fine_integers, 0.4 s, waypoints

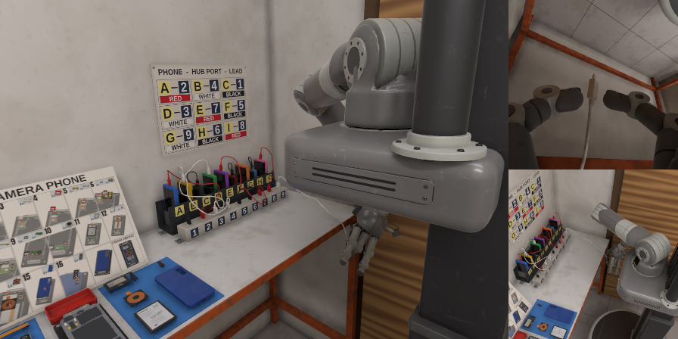R 304 -368 695, 44 26 -86, -50 86 1, 21, tips 0 -23 158, 30 125 157, 0 21 160, -30 124 157. Base. Camera -153 535 1267, 68 -68 -27, -72 -70 -4
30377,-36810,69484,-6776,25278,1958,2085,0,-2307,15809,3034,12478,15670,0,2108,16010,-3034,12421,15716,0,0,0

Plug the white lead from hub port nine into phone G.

30284,-36868,69536,-6767,25354,2015,933,0,-1783,15814,3034,12422,15750,0,1373,16007,-3034,12443,15696,45,-9,7
